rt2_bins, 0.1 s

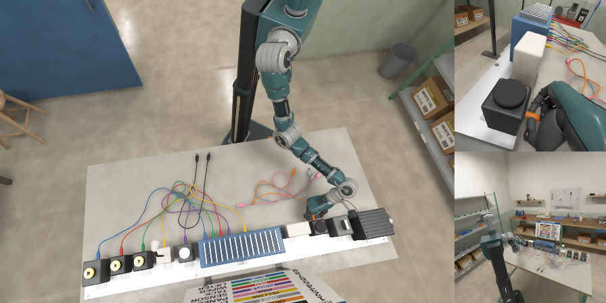R 496 -460 36, 23 -32 -92, -82 -57 0, 0, tips 15 36 105, 18 57 108, 7 45 62, -10 43 56, -22 42 51. Base. Camera 224 -774 1142, -19 34 -92, 87 50 1

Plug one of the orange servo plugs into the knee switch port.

0 127 129 127 128 128 128 255 128 128 128 128 128 128 128 128 128 128 128 128 128 128 128 128 128 128
